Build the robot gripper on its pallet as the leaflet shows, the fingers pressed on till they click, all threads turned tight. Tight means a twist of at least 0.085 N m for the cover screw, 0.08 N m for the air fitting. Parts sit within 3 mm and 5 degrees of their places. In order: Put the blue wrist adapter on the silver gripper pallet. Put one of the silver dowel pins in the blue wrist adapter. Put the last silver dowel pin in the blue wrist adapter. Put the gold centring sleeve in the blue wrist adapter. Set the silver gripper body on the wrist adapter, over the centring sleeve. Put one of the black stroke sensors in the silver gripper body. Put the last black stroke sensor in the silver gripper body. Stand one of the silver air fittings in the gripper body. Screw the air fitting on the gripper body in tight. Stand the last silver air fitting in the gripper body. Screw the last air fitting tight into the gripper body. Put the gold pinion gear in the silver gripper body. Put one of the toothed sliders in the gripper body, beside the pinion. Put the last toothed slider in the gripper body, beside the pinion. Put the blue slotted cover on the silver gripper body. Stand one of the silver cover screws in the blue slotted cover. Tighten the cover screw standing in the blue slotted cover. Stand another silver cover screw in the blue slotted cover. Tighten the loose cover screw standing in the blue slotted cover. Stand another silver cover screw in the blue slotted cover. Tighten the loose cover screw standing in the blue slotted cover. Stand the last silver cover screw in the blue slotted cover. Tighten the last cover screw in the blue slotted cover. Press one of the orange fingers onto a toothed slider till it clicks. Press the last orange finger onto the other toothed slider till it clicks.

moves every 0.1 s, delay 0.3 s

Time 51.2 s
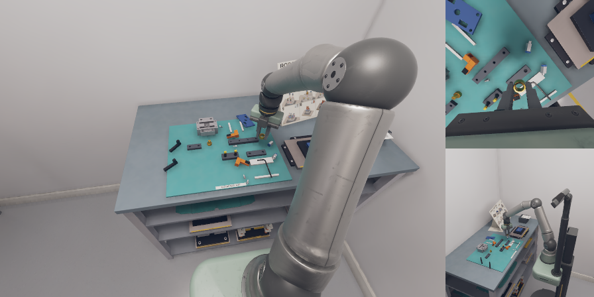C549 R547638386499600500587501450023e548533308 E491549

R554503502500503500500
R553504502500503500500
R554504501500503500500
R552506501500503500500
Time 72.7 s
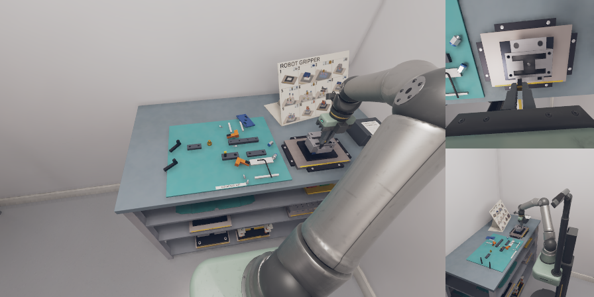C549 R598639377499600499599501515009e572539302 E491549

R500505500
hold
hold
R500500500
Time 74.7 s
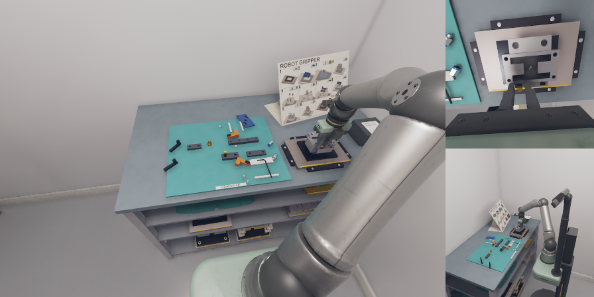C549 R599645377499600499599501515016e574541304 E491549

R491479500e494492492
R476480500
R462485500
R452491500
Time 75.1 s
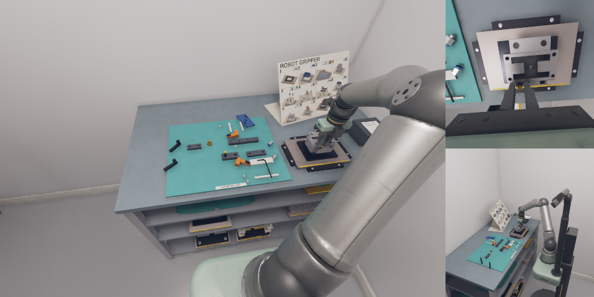C549 R598641377499600499599501515016e572539302 E491549

R447494501500500500508
R445496501
R445497500
R446499500
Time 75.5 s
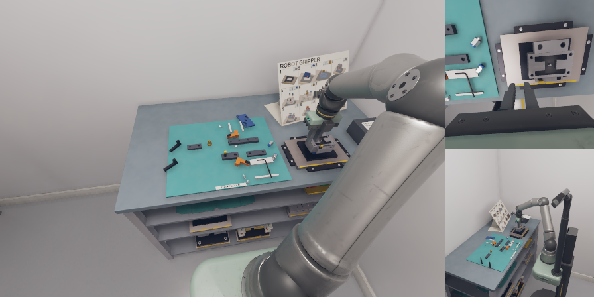C549 R577635378500600499599500515023e563533300 E491549

R445499500e484496502
R445500500
R445501500
R444501501500499500500
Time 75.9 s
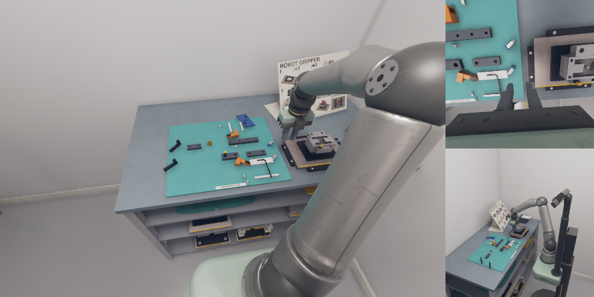C549 R556634378500600499599500515024e554530300 E491549

R445503500
R446504500
R448506500
R451508500
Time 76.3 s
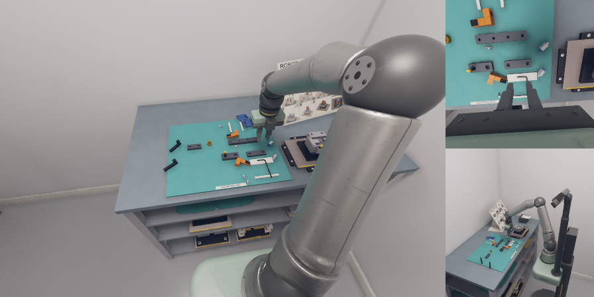C549 R528635378500600499599500516024e546530302 E491549

R458512500e490508516
R467516501
R478519501
R489521500
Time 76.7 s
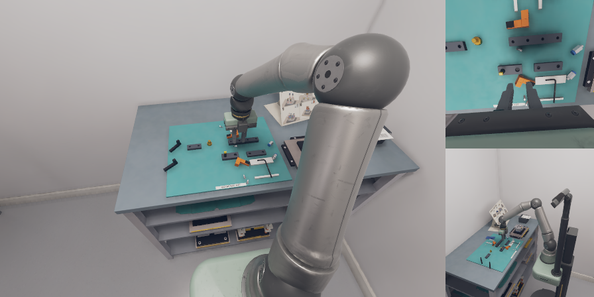C549 R509638378500600499599500516024e539533309 E491549

R497516499
R500507500
hold
hold
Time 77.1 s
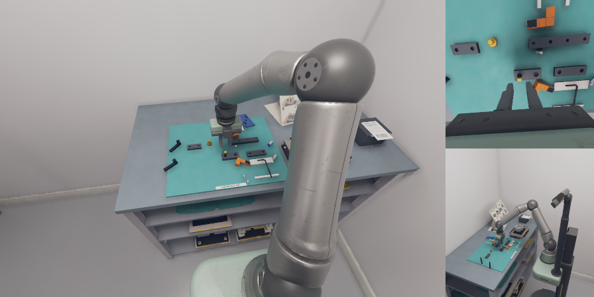C549 R500647378500600499599500516024e537536314 E491549

R500507500
R501513500500501500500
R501515500
R500513499
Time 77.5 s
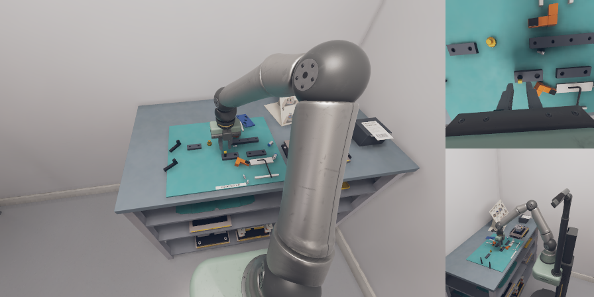C549 R501647378500600499599500516024e537536315 E491549

R499510500
R500508500
hold
R500501500
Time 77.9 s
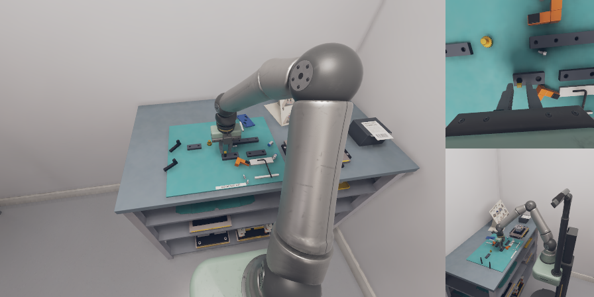C549 R501653378500600499599500515024e537538318 E491549

R500500501500500500476
hold
hold
hold
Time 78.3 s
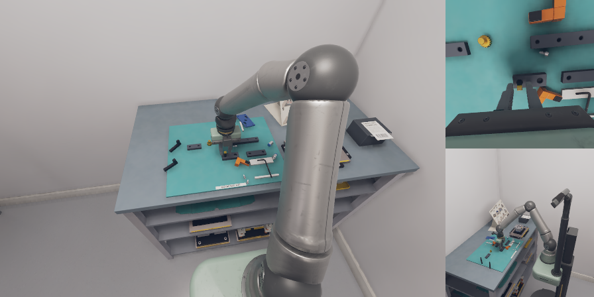C549 R501655378500600499599500515010e537539318 E491549

R500499500
R500494500
R500488500
R500483500
R500483500
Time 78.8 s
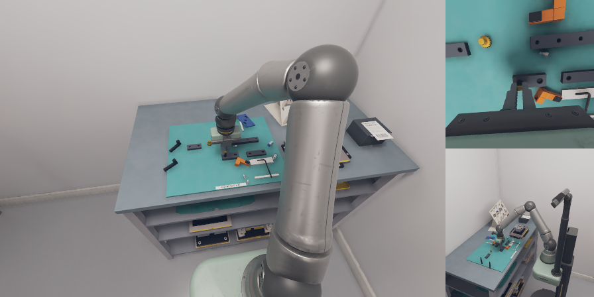C549 R501654378500600499599500515009e537538318 E491549

R500489499
hold
hold
hold
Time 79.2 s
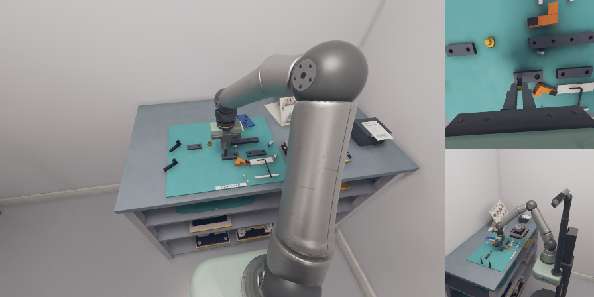C549 R501647378500600499599500515009e537536314 E491549

R502487501
R505473501
R515464500
R526464500
R537470500
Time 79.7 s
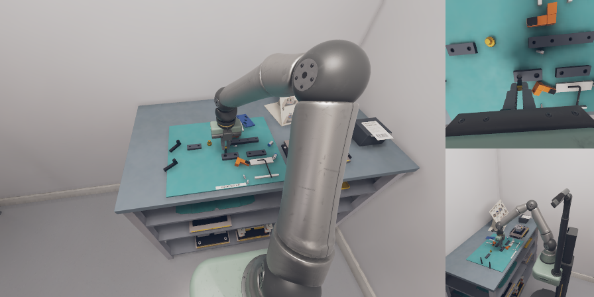C549 R502642378500600499599500515009e537534311 E491549

R545477500e515492481
R550483501
R553488501
R553493501
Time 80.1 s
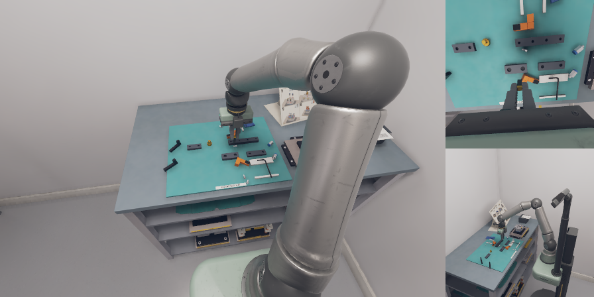C549 R517628378500600499599500515009e542529301 E491549

R554495501
R553497501
R553498501
R554499501
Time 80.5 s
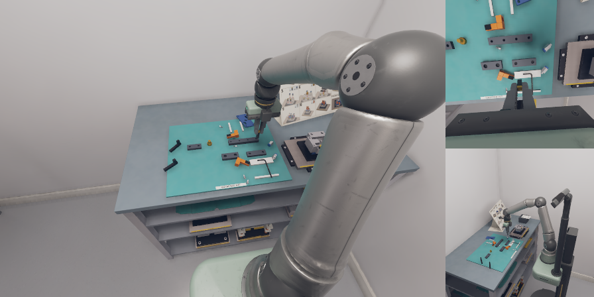C549 R538624378500600499599501515009e548528297 E491549

R554501500e521505500
R554502501
R554502501
R553504501
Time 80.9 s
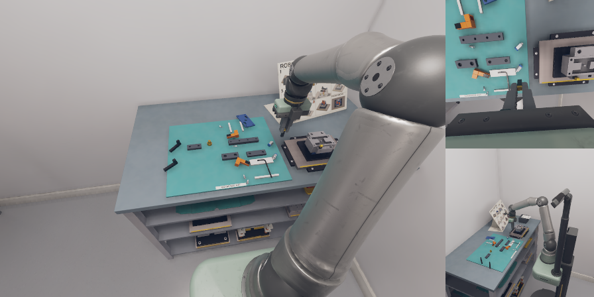C549 R565624379500600499599501515009e556530297 E491549

R553505500
R551507501
R547508501
R541511500
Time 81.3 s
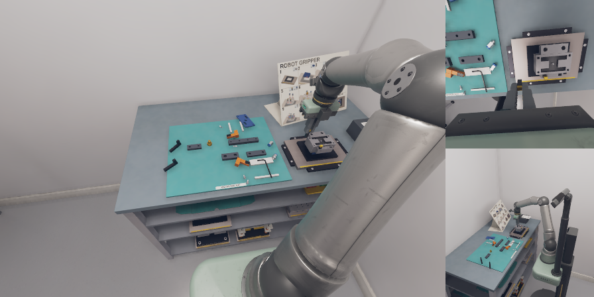C549 R588625379500600499599501515009e565534299 E491549

R534514500
R523517500
R513519501
R505517501e509507502
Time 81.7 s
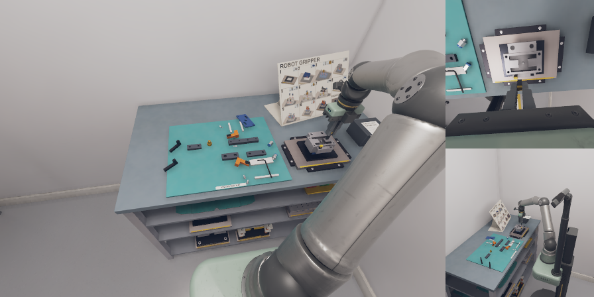C549 R607630379500600499599501515009e574540302 E491549

R501513500
R500507499
hold
hold
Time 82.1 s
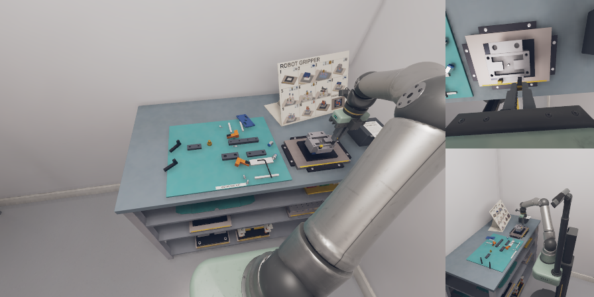C549 R610637379500600499599500515009e578543303 E491549

R500500500
hold
R500502500
R500503500
R500504500
R500504500
